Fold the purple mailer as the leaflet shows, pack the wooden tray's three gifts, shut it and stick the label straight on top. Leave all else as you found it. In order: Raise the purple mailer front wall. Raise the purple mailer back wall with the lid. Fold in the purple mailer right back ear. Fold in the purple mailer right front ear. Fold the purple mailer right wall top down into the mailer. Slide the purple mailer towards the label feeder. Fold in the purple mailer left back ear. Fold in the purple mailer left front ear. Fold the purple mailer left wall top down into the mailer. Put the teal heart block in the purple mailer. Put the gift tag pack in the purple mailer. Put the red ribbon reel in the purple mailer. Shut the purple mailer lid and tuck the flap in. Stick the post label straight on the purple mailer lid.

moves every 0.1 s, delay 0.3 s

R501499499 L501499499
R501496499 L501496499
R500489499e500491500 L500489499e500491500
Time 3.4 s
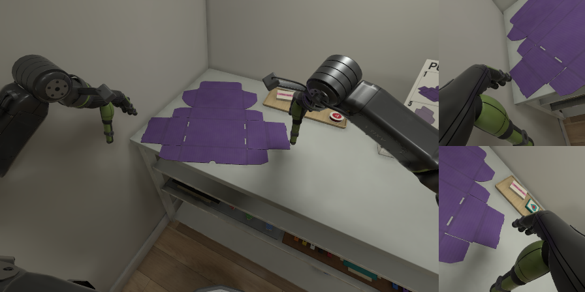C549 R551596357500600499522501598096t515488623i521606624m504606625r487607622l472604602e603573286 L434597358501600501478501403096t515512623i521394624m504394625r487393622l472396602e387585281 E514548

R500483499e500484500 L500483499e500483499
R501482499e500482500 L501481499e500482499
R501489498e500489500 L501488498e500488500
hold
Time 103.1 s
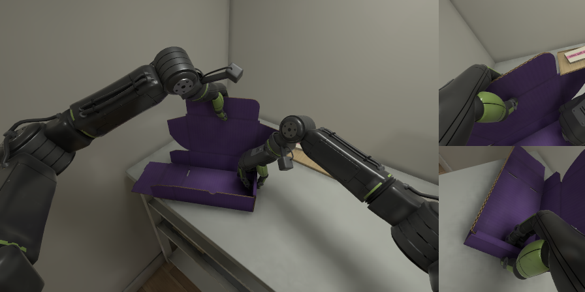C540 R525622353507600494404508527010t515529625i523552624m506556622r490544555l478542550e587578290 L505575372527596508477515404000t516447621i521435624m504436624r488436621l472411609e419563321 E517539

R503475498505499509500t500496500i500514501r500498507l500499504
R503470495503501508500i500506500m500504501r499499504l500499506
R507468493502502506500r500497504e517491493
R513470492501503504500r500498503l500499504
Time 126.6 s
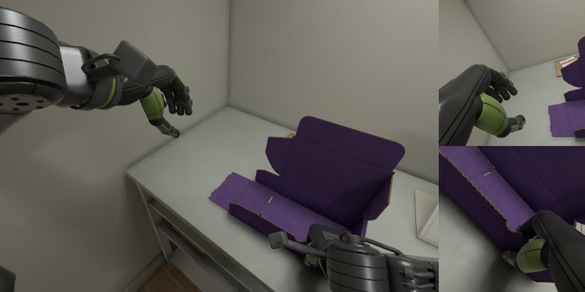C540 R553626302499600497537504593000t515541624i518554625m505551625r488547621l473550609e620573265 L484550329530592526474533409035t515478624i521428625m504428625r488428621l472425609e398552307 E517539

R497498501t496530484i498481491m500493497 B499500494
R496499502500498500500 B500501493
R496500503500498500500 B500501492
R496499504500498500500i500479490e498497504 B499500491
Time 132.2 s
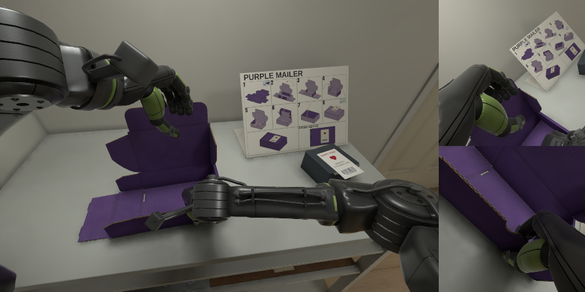C540 R483626325502600497458504590000t515540624i520553625m505551625r488548621l473550609e570571296 L484550329530592526474533409035t515478624i521428625m504428625r488428621l472425609e398552307 E517539

R490499498500496500500 B498501483
R490499498500497500500 B498501484
R491498497500497500500 B499501485
R492499497500497500500 B499500485
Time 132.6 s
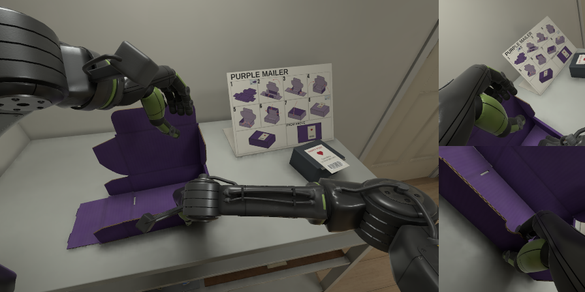C540 R478626325501600497453503588000t515540624i520553625m505551625r488548621l473550609e567571296 L484550329530592526474533409035t515478624i521428625m504428625r488428621l472425609e398552307 E517539

R492499498500497500500 B499500486
R493499498 B499500487
R493499498500498500500 B499501488
R493499497500498500500 B499501488
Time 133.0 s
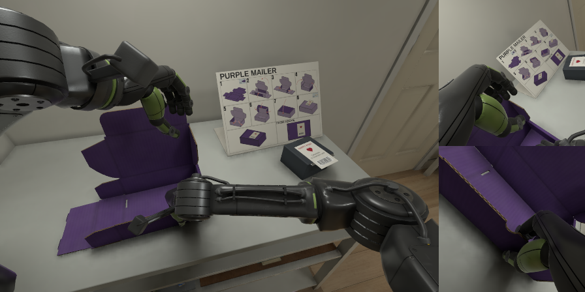C540 R475626324502600497449504586000t515540624i520553625m505551625r488548621l473550609e564571296 L484550329530592525474533409035t515478624i521428625m504428625r488428621l472425609e399552307 E517539

R493498497500498500500 B499500489
R494499498500498500500 B499500490
R496499498500498500500 B499500491
R497499498 B499501492
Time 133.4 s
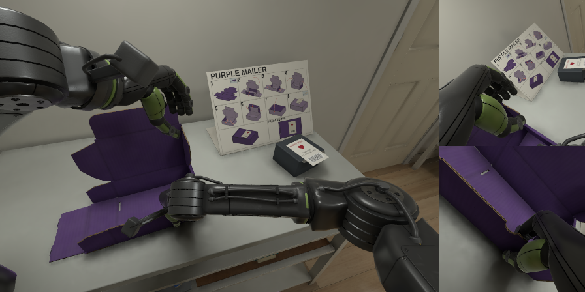C540 R471626323502600497447504584000t515540624i520553625m505551625r488548621l473550609e561571296 L484550329530592526474533409035t515478624i521428625m504428625r488428621l472425609e399552307 E517539

R496499498500499500500 B499500493
R496499498 B499500494
R498498498500499500500 B500500495
R499498499t498530485m499492496r500496498 B500501496
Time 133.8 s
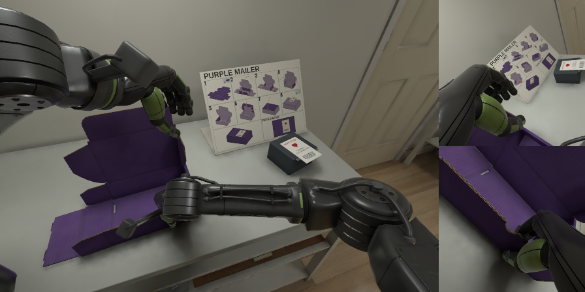C540 R469626323502600497444504583000t515540624i520553625m505551625r488548621l473550609e559572296 L484550329530592526474533409035t515478624i521428625m504428625r488428621l472425609e398552307 E517539

R499499499501499500500 B500500497
R499499499m500493496 B500500498
R500499498m501496498r501495498 B500500498
hold
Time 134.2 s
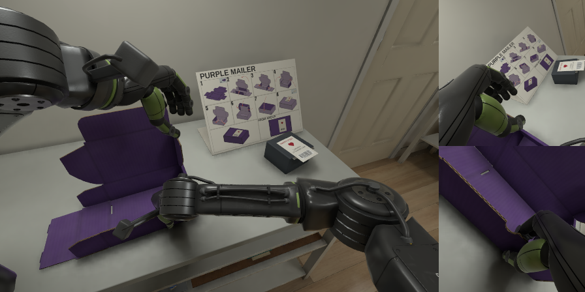C540 R468626323502600497443504582000t515540624i520553625m503551625r488548621l473550609e558572297 L484550329530592526474533409035t515478624i521428625m504428625r488428621l472425609e398552307 E517539

R500499499
Rm501494497
hold
hold
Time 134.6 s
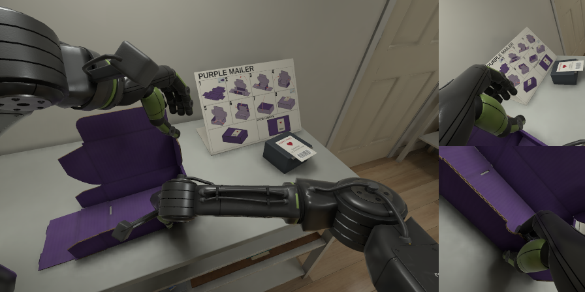C540 R467626323502600497443503582000t515540624i520553625m503551625r487548622l473550609e558572297 L484550329530592526474533409035t515478624i521428625m504428625r488428621l472425609e398552307 E517539

hold
R501498499 L501501499
Re499503501 L501506499e499507499
Re499505501 L501510498e499512499
Re499507502 L501513498e499515499
R500497499e499507502 L501514498e499517499
Re499509502 L500517499e499520499
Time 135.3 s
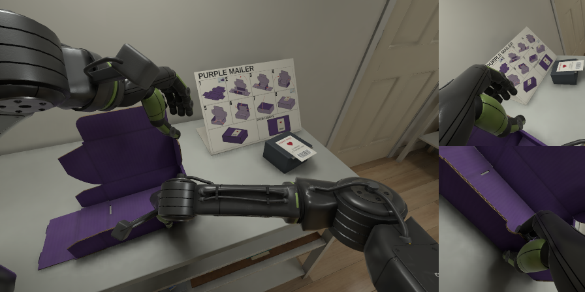C540 R467625323502600497443503582000t515540624i520553625m504551625r487548622l473550609e558571297 L484550329530592526474533409035t515478624i521428625m504428625r488428621l472425609e398553307 E517539

Re499508501 L501516499e499519499
Re499508501 L501515499e499517499
Re499507501 L501515499e499516499
R501500499e499506501 L501512498e499514499
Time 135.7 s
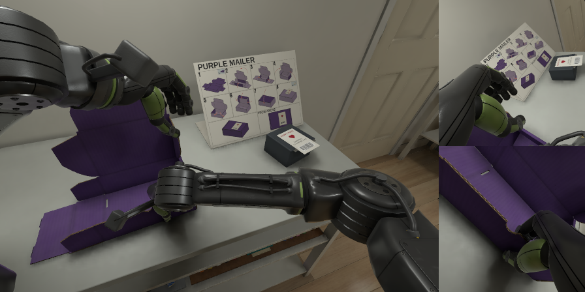C540 R467616323502600497443503582000t515540624i520553625m504551625r487548622l473550609e558566298 L484550329530592525474533409035t515478624i521428625m504428625r488428621l472425609e398552307 E517539

Re499504501 L501508498e500510500
L501504499
hold
hold
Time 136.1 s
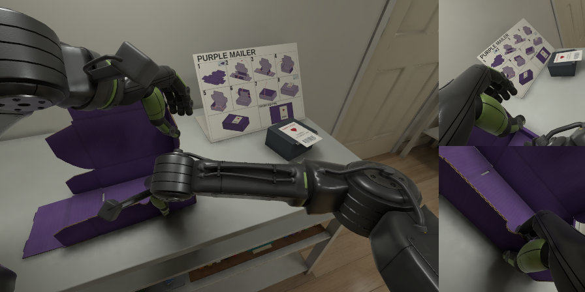C540 R467610323502600497443503582000t515540624i520553625m504551625r487547622l473550609e558563298 L484549329530592525474533409035t515478624i521428625m504428625r488428621l472425609e399552307 E517539

L500500498
hold
hold
R507499501500501500500t497529485
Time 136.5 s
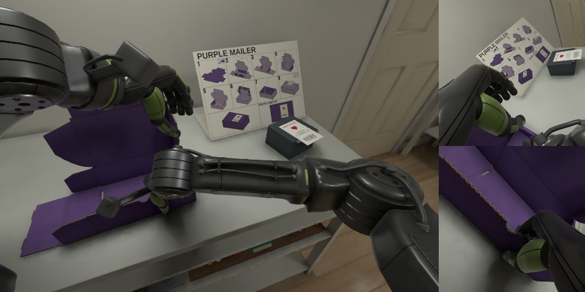C540 R467609323502600497443503582000t515540624i520553625m504551625r487547622l473550609e558563298 L484550329530592526474534409035t515478624i521428625m504428625r488428621l472425609e398552307 E517539

R513499503500503500500
R519499506500505500500
R524499508500506500500
R529499510500507500500
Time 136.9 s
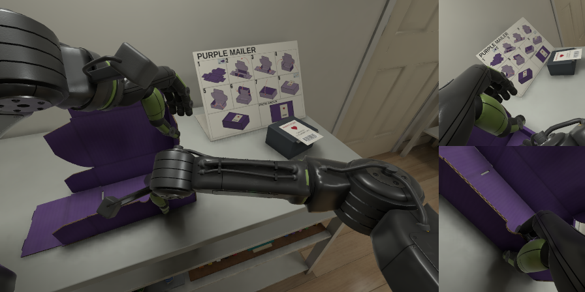C540 R470610324502600497445504583000t515540624i520553625m504551625r487548622l473550609e560563298 L484550329530592526474533409035t515478624i521428625m504428625r488428621l472425609e398552307 E517539

R534499512500508500500 L501499499
R539499514500509500500
R543499516500511500500
R545499517500511500500e531498492
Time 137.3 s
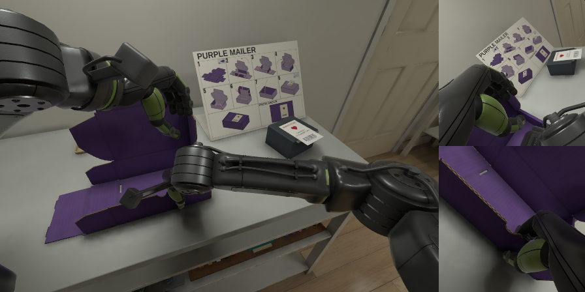C540 R480610328502600497452504588000t515540624i520553625m504551625r487548622l473550609e570563297 L484550329530592526474533409035t515478624i521428625m504428625r488428621l472425609e398552307 E517539

R543499516500511500500e527497492
R540498515500510500500e523499492
R535498514500509500500e521498492
R529499512500507500500
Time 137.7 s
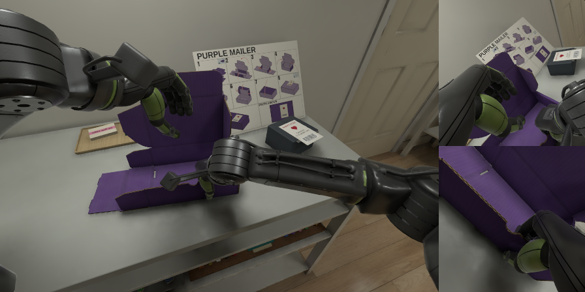C540 R498610336501600497466503594000t515540624i520553625m504551625r487548622l473550609e583563294 L484550329530592525474533409035t515478624i521428625m504428625r488428621l472425609e398552307 E517539

R524499510500506500500
R520499507500505500500
R515499505500504500500
R508499502
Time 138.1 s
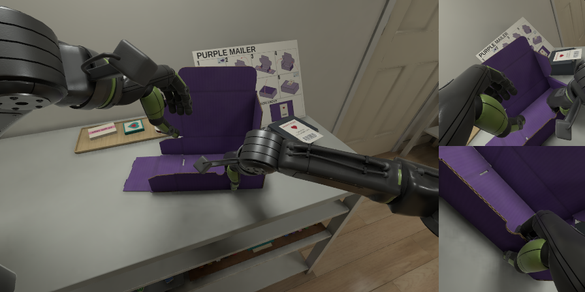C540 R512609342501600497478504598000t515540624i520553625m504551625r487548622l473550609e591562291 L484549329530592525474533409035t515478624i521428625m504428625r488428621l472425609e398552307 E517539

R503499500
hold
hold
hold
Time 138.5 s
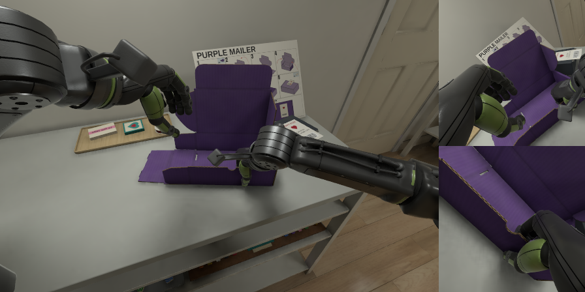C540 R518609344501600496483504598000t515540624i520553625m504551625r487548622l473550609e593562290 L484549329530592526474533409035t515478624i521428625m504428625r488428621l472425609e398552307 E517539

L501498501500501501500
L500496505499502502500
L498495509498503504500
L496494513498504505500
L495493516498506506500
L493492520497508507500
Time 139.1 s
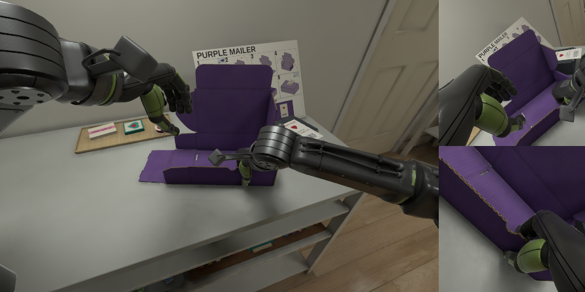C540 R518609344501600496483504598000t515540624i520553625m504551625r487548622l473550609e593562290 L484549331528593524472532409035t515478624i521428625m504428625r488428621l472425609e398552307 E517539

L491491523497510507500
L489491526497511506500e504505504
L487491528497513506500
L486493530497515505500
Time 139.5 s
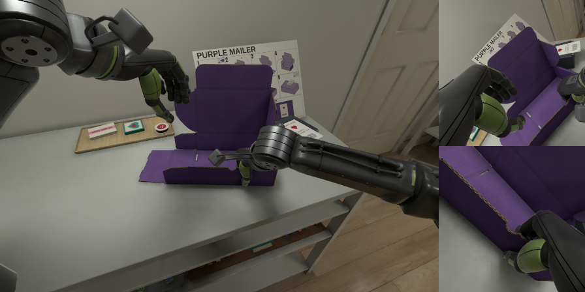C540 R518609344501600496483504598000t515540624i520553625m504551625r487548622l473550609e593562290 L480546339521596517460524412035t515478624i521428625m504428625r488428621l472425609e399552308 E517539

R501499499 L484494531499516503500
L482496532500516502500
L481498532501516501500
L481500531502517499500
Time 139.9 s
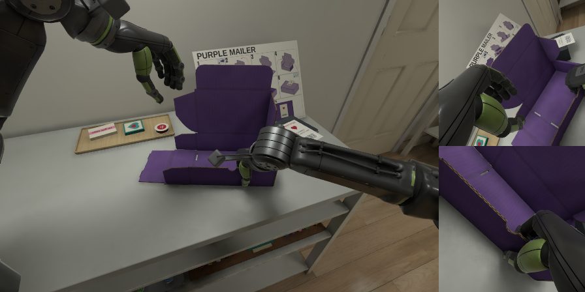C540 R517610344501600496483504598000t515540624i520553625m504551625r487548622l473550609e593562290 L474543351517598508441516421035t515478624i521428625m504428625r488428621l472425609e401554310 E517539

L480503531504516498500
L480505529505515497500
L480506527506513496500
L481507524506511495500
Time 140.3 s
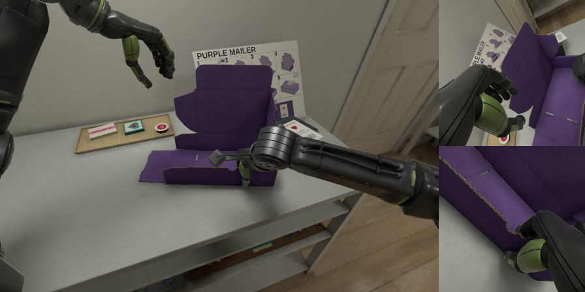C540 R518609344501600496483504598000t515540624i520553625m504551625r487548622l473550609e593562290 L465543366519598505423518439035t515478624i521428625m504428625r488428621l472425609e404555312 E517539

L483508521506510495500
L486508518507508496500e502502502
L488507515506506496500e501500501
L489505512505505497500
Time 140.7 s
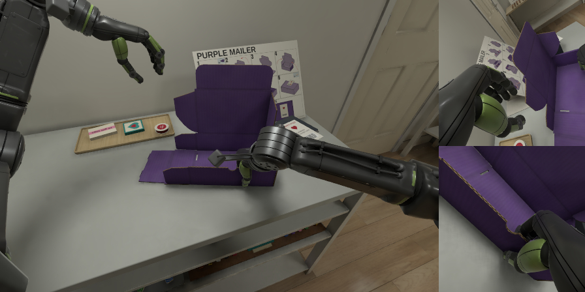C540 R518609344501600496483504598000t515540624i520553625m504551625r487548622l473550609e593562289 L456546378527596509414528456035t515478624i521428625m504428625r488428621l472425609e406557313 E517539

L493504508504503498500
L496503504503501499500
hold
hold
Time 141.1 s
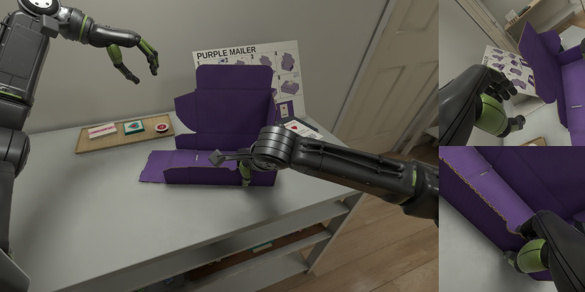C540 R518609344501600496483504598000t515540624i520553625m504551625r487548622l473550609e593562289 L451550385533593514413536467035t515478624i521428625m504428625r488428621l472425609e407558314 E517539

L501499499500500500500
Rt497528486r501494497 L501499499 E496498
E487493
E482491
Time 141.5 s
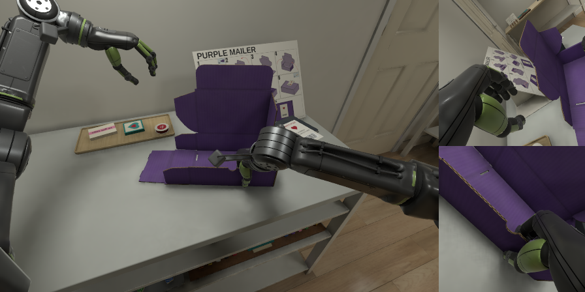C540 R518610344501600496483504598000t515540624i520553625m504551625r487548622l473550609e593562289 L450550386534593516413537468035t515478624i521428625m504428625r488428621l472425609e407558314 E517539

hold
hold
hold
hold
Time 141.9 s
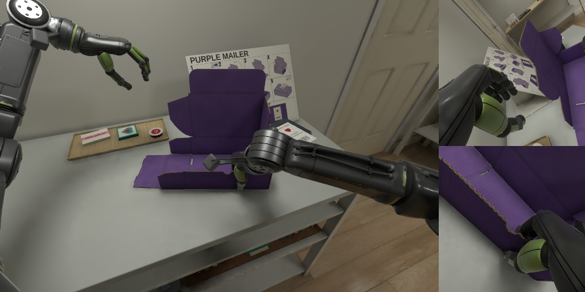C539 R511610345501600496477504597000t515540624i520553625m504551625r487547622l473550609e589563294 L441551382533593517415537463035t515478624i521428625m504428625r488428621l472425609e402558308 E513538

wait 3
R501501499
R501506499
R501511499
R501514499
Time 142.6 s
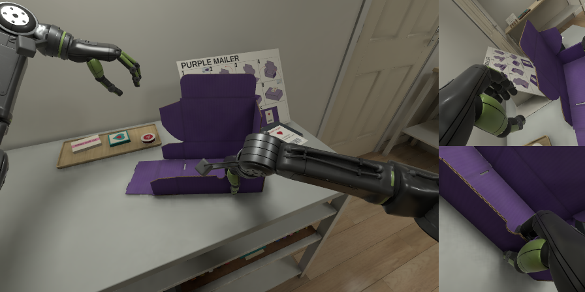C539 R510610345501600496476504597000t515540624i520553625m504551625r487547622l473550609e589563295 L440551382533593518415537462035t515478624i521428625m504428625r488428621l472425609e402559307 E513537

R501516499
R501514498t505533482i499484492m501493496r501499500
R501513498
R500512498
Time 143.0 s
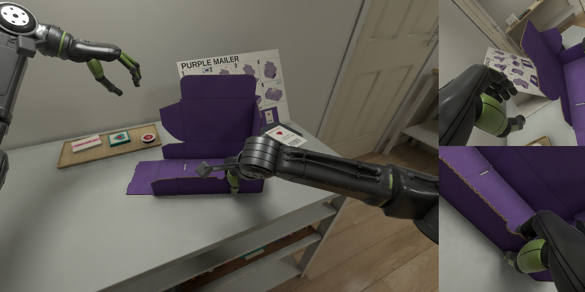C538 R510612346500600498476502597000t514540624i520552625m504550624r487547621l473550609e589565296 L440551382533593518415537462035t515478624i521428625m504428625r488428621l472425609e402559308 E513537

Ri493486494
hold
hold
Rt504533483i499484492
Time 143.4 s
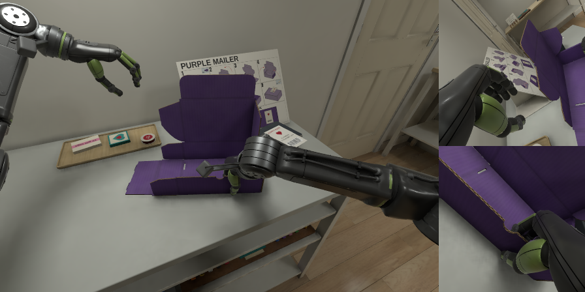C538 R510612346501600498477502597000t519539624i527551624m504549623r488546621l473550609e588564295 L440551382533593518415537462035t515478624i521428625m504428625r488428621l472425609e401559308 E513537

hold
L502505501t500499500r500503500l500503500
R500511498 L502522502500501499500t501491499i500504500m500502500
L503538503500502499500t500498500i500501500m501500500r500502500
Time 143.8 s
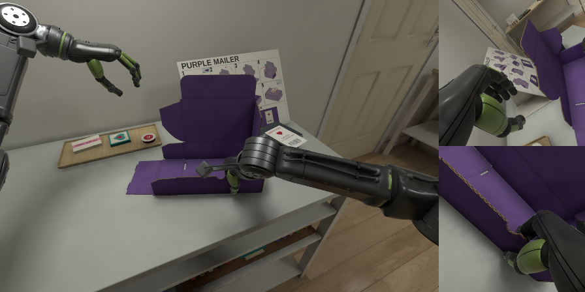C538 R510612346500600498477502597000t515539624i520552624m504550624r488547622l473550609e589565296 L440551382533593518415537462035t515478624i521428625m504428625r488428621l472425609e402559308 E513537

L504544503499502499500t501489498i500506499m500503500
L504543502t500502500i500501500m500502500
L504543503500501499500e495520492
L504544503500502498500t499506501e497518494
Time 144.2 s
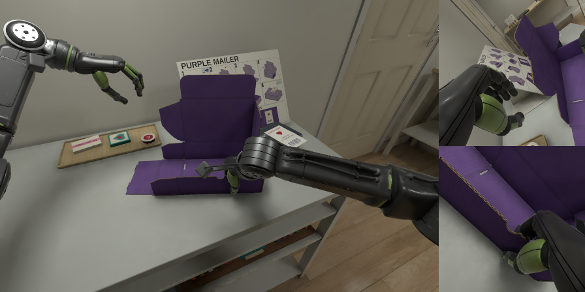C538 R510612346500600498477502597000t516539624i521552624m504550624r488547622l473550609e589565296 L441563383534593517415538464029t515473624i521430625m504429625r488430621l472427609e400567306 E513537

L504544503e500519495
L505544503499502499500e503518496
L505544503
L508541502500501499500
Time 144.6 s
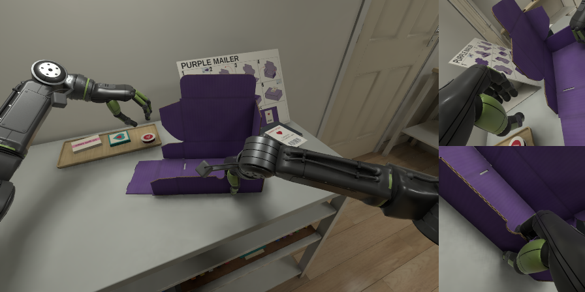C538 R510611346500600498477502597000t516539624i521552624m504550624r488547622l473550609e589564296 L442582385536592516415540466029t515475624i521431625m504431625r488430621l472428609e399575303 E513537

L520532500500501499500
L528520495500502500500
L521508483500504501500
L510501473500506502500
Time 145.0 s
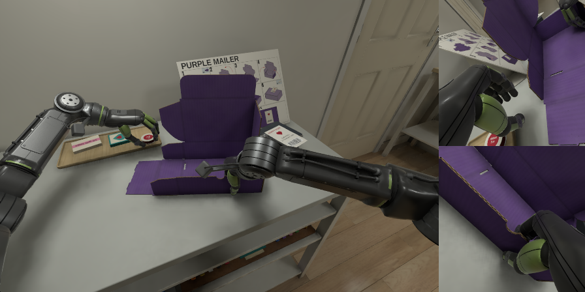C538 R510611346500600498477502597000t516539624i521552624m504550624r488547622l473550609e589564296 L447602386538591514415541467030t515476624i521431625m504431625r488430621l472428609e401583302 E513537

L508498470499509503500
L512498471498511505500
L517497474498511507500e496494499
L522497477498510508500e500494503
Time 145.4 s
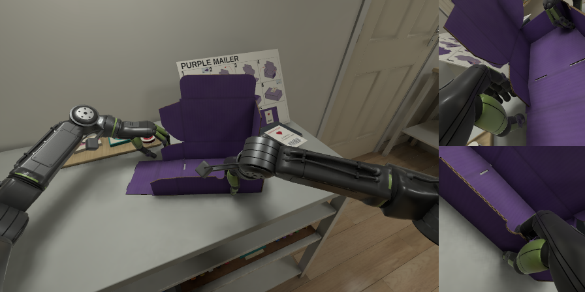C538 R510611346500600498477502597000t516539624i521552624m504550624r488547622l473550609e589564296 L453604377537592512412539473030t515476624i521431625m504431625r488430621l472428609e398585297 E513537

L526497480499510508500e505496507
L529498486499508507500
L532498495499506508500m500499501
L533499503499504508500
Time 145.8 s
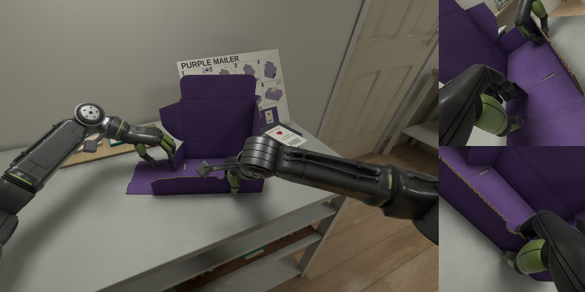C538 R510611346500600498477502597000t516539624i521552624m504550624r488547622l473550609e589564296 L461604366528596504405529487029t515476624i521431625m504431625r488430621l472428609e398583298 E513537

L533500508500503507500
L529501509500501505500
L516500505
L503494499
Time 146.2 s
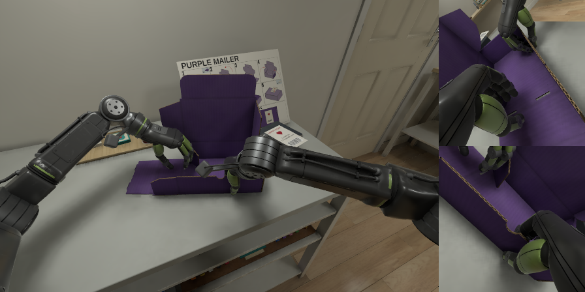C538 R510611346500600498477502597000t516540624i521552624m504550624r488547622l473550609e588564296 L474603365517599501402517495030t515476624i521431625m504431626r488431621l472428609e407582307 E513537

R500511498499500499500 L495476491
L490462481
L482464470
L475474463
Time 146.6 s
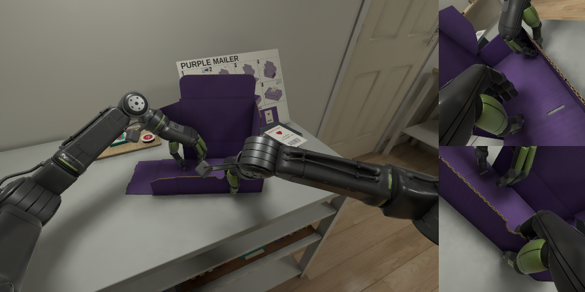C538 R510611346500600498477502597000t516539624i521552624m504550624r488547622l473550609e588564295 L479601365514599500401514495030t515476624i521431625m504431626r488430621l472428609e409581309 E513537

L473483459e463490471
L473490458e462488466
L473497457
L474504456
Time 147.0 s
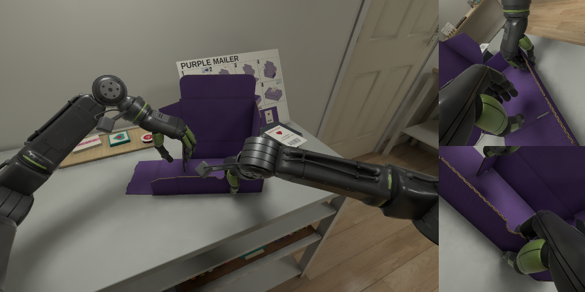C538 R510611346500600498477502597000t516540624i521552624m504550624r488547622l473550609e588564296 L471588352514599501401514495030t515476624i521431625m504431626r488430621l472428609e396576300 E513537

L476511457
L480519463
L488534476
L496540492
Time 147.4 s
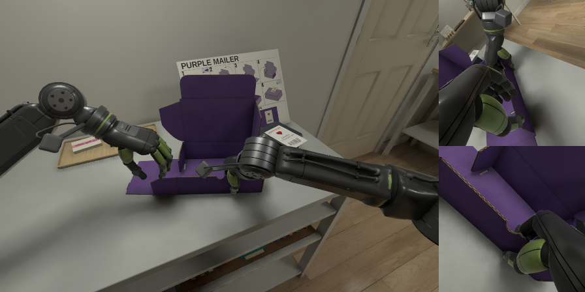C538 R510611346501600498477502597000t516540624i521552624m504550624r488547622l473550609e589564296 L460588332514599501401514495030t515476624i521431625m504431626r488430621l472428609e380568280 E513537

L500526513
R500512498 L502509529
L505502534
L507500533
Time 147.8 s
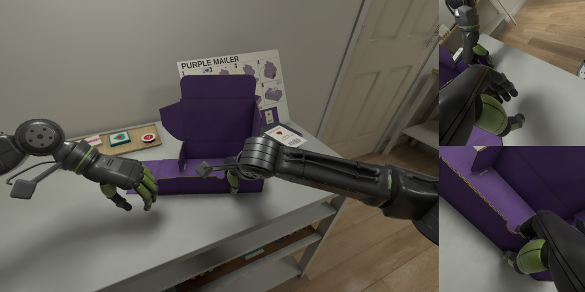C538 R510611346501600498477502597000t516540624i521552624m504550624r488548622l473550609e589565296 L455602324514599501401514495030t515476624i521431625m504431626r488430621l472428609e376563272 E513537

L510500532e520519529
L513500531
L516500530
L518500527
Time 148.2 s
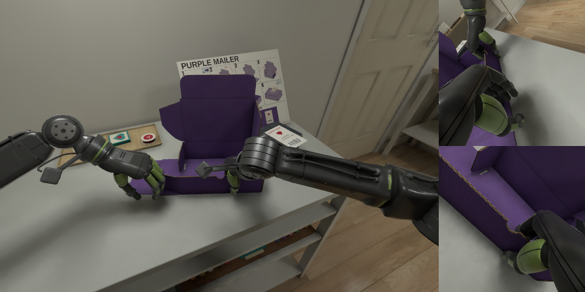C538 R510611346501600498477502597000t516540624i521552624m504550624r488548622l473550609e589565296 L457603338515599500401515495030t515476624i521431625m504431626r488430621l473428609e384575284 E513537

L521500524
L525500517m500499500
L529501506
L531502495
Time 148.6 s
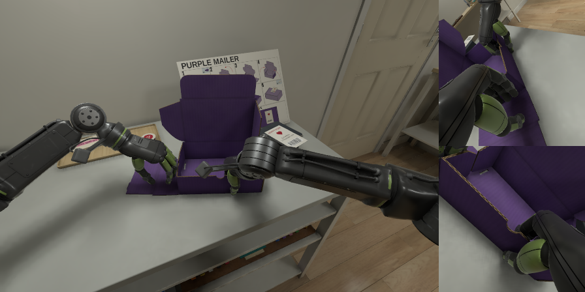C538 R510611346501600498477502597000t516540624i521552624m504550624r488548622l473550609e589564296 L464603351515599500401515495029t515476624i521431625m504432626r488431621l472428609e394580296 E513537

L530501487
L525501485i500498501
L513501490
L503495499
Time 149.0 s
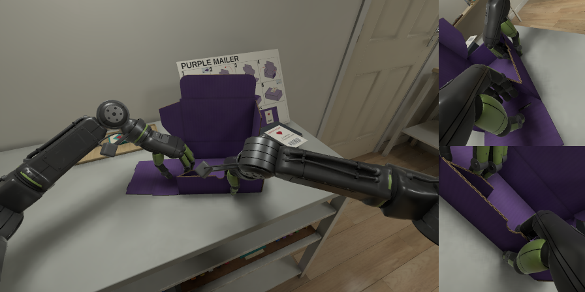C538 R510611346501600498477502597000t516540624i521552624m504550624r488548622l473550609e588564296 L476603352514599500401514495030t515476624i521432625m504431626r488430621l472428609e400583300 E513537

L498478507
L493464513500499500500i501497500
L481463516500497500500
L471471516500495500500
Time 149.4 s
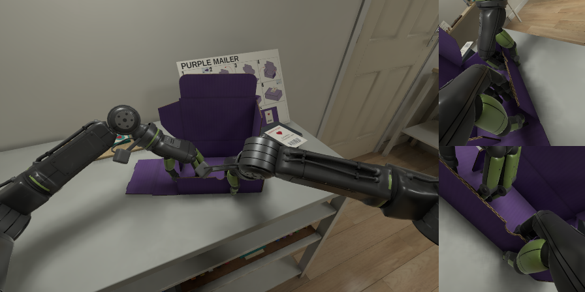C538 R510611346500600498477502597000t516540624i521552624m504550624r488547622l473550609e589564296 L480602350514599500401514495030t515476624i521431626m504431626r488430621l472428609e401582302 E513537

L463480516500491500500i500501500e485486492
L460488515500488501500e481487487
L459497513500486501500
L459504511500485501500
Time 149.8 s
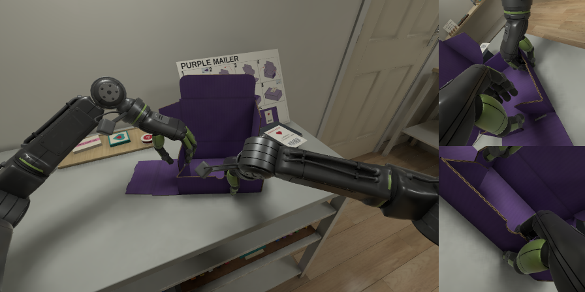C538 R510611346500600498477502597000t516540624i521552624m504550624r488547622l473550609e588564296 L471587356514599501402514489031t515476624i521429626m504431626r488430621l472428609e398576302 E513537

L459507511500484501500
L465505510500486501500
L481502505500492501500
L495501501
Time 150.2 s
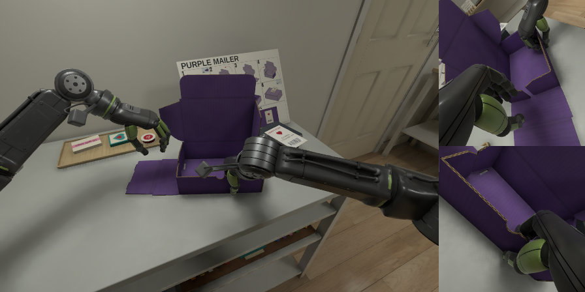C538 R510611346500600498477502597000t516540624i521552624m504550624r488547622l473550609e588564296 L452587362513599504406513468030t515476624i521430626m504431626r488430621l472428609e390573294 E513537

R501512498
hold
hold
hold
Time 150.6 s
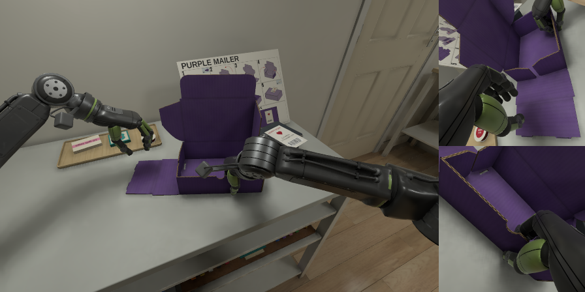C538 R510611346500600498477502597000t516540624i521552624m504550624r488547622l473550609e589564296 L445588363511599505410513458030t515476624i521430626m504431626r488430621l472428609e388572291 E513537

L502500502
hold
hold
L500500501
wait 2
